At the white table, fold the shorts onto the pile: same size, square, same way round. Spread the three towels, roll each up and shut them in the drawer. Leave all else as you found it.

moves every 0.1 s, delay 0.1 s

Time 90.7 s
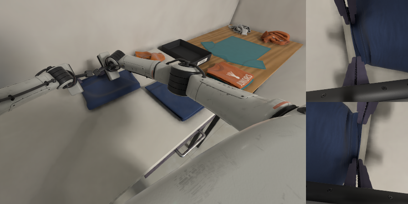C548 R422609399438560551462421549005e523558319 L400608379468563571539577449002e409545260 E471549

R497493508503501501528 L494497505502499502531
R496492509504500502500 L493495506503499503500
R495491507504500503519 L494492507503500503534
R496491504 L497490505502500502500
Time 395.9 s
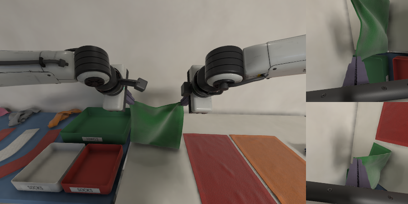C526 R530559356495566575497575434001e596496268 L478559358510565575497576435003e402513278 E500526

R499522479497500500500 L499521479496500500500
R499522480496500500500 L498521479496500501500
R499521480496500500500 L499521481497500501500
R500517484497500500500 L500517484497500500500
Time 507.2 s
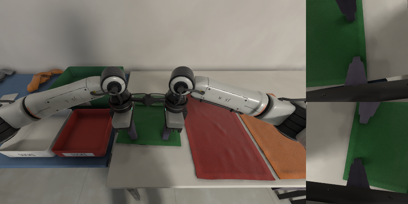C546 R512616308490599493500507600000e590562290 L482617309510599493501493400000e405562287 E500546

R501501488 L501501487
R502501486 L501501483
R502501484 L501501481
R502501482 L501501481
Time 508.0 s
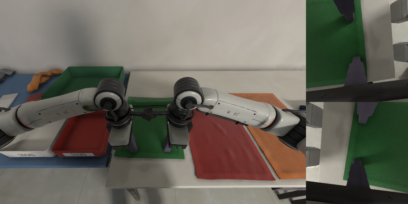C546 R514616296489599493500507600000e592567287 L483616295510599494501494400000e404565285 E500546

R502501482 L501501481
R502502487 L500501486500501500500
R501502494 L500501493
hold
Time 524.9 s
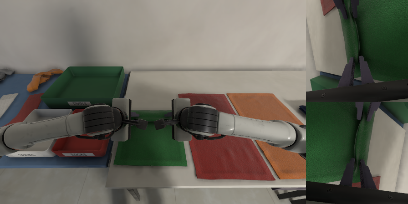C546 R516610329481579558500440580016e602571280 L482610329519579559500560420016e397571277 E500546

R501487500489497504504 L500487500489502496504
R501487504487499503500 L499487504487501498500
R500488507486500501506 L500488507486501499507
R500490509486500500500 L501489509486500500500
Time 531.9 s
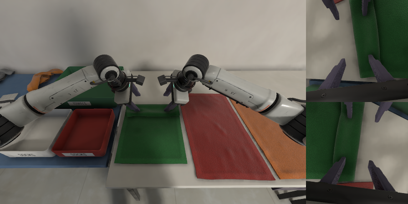C546 R516610353477591535500464593068e593563289 L482610353523591536501537407069e406564287 E500546

R500500510 L500500509
R500500510 L500500509
R500500510500500500500 L500500510
R500501509 L500500510500500500500
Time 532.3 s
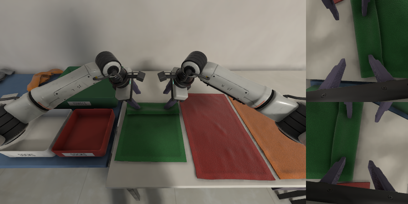C546 R516609357477591535500464593068e591562290 L482610357523591535501535406069e409563288 E500546

R500501509499500500500 L500500510
R500500509 L500500509499500500500
R500500509 L500500509
R500500510 L500500509
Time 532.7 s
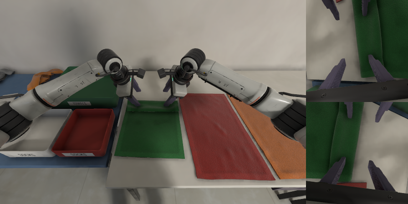C546 R516610360477591533500466594068e589561291 L482610360523591534501535406069e411562290 E500546

R500500510500500500500 L500501509
R500500508 L500501508
R500500505 L500500506
hold
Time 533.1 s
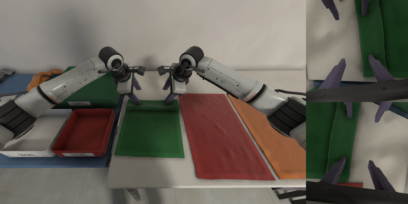C546 R516610365477592533500466594068e586561292 L482610365523592533501534406069e413562291 E500546

R500500501 L500500501500500500500
hold
hold
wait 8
R500501502 L500500501
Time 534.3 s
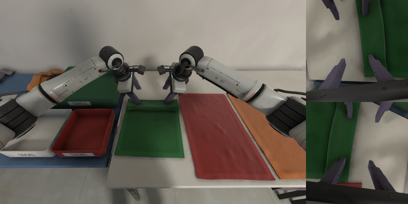C546 R516610365477591533500466594068e586561292 L482610365523592533501534406069e414561291 E500546

R500501504 L500500503
R500501505 L500500505
R500501506499500500500 L500500507500500501500
R500501507 L500500507
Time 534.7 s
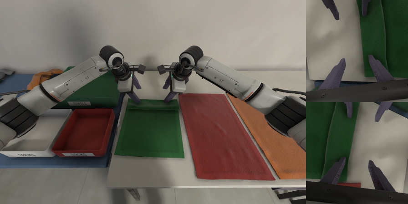C546 R516610367477592533500466594068e585560293 L482610366522592533501534406069e414561291 E500546

R500500507 L500501507
R500500507 L500501507499500500500
R500500507499500500500 L501500507
R500500506 L500500506
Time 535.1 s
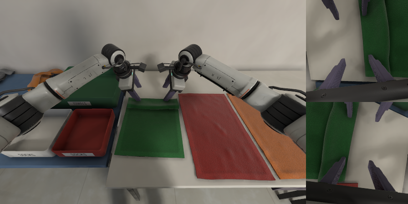C546 R516610370477592532500467594068e583560294 L482610370522592532500533406069e417560293 E500546

R500500505 L500500504
hold
L501499501
L500500501
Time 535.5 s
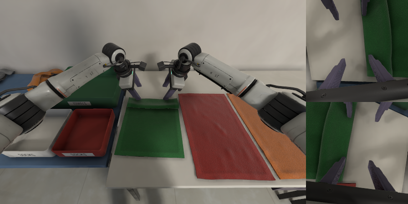C546 R516610371477592531500468595068e581559294 L482610371522592532500533406069e418560293 E500546

hold
hold
hold
R498495499499501497495 L502495499499500502495
R496490497498502495488 L503491497498499504487
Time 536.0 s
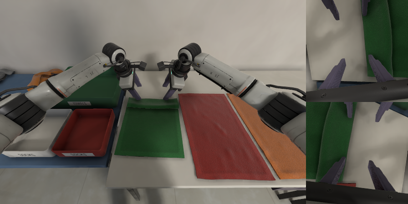C546 R516610371478592531500468595068e581559294 L482610371521592532500533406069e419560293 E500546

R496490494498502495500 L502491494497498504500
R499494491498501496480 L501494491497499503490
R500495486497500498500 L501495486497500502500
R500496482496500500492 L500497482496500501492
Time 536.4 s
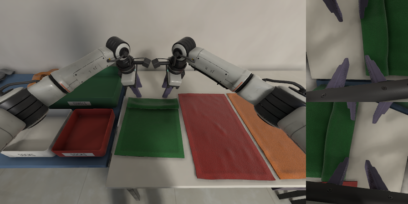C546 R515607368485595529500471596048e577556296 L483607368516594529500529404049e421557295 E500546

R500497480496500500500 L499498480496500500500
R500499479496500500493 L500499479496500500493
R500500479497500500500 L500500479496500500500e490498497
R500501480497500500495 L500500480497500500495e491500497
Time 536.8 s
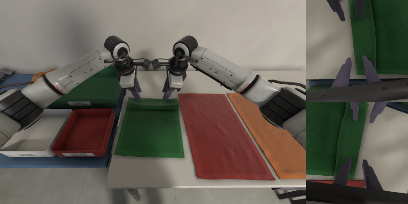C546 R515606359485596524500476597033e581556295 L483606359516596523500524403034e419557294 E500546

R500502481497500500500 L500501481497500500500e493503497
R500503482497500500500 L500503481497500500497
R500503485497500500500 L500503485498500500500
R500502490 L500503490498500500500
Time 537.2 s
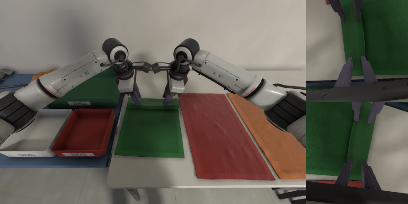C546 R515606351485597520500480598028e584558294 L483606351516597520500520402026e415558293 E500546

R500502495 L500502495
R500501498499500500497
hold
hold
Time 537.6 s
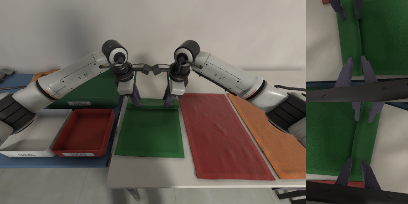C546 R515607349485597518500481598025e585558294 L483607349516597519500519402026e414558292 E500546

hold
hold
L500500500
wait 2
R500503498501500500500 L500503499
R501506496 L499506498501500501500
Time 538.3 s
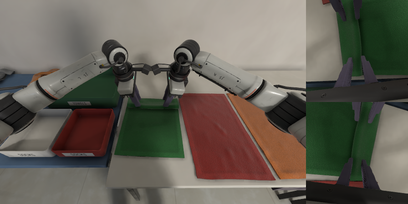C546 R515607349485597519500481598025e585558294 L483607349516597519500519402026e414558292 E500546

R502509495501500499500 L499509498
R501510495501500499500 L499510498501499501500
R500512497501500499500 L499511498501499501500
R501512499 L500512499
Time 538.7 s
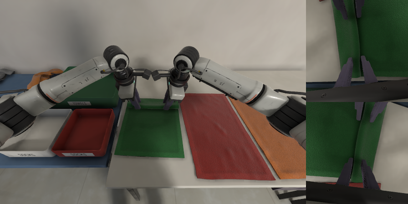C546 R515611347486597520500479598025e586560292 L483611348514597520501520402026e413560291 E500546

R501510500 L500510500
R500507500 L500507500
R500504500 L500504500
hold
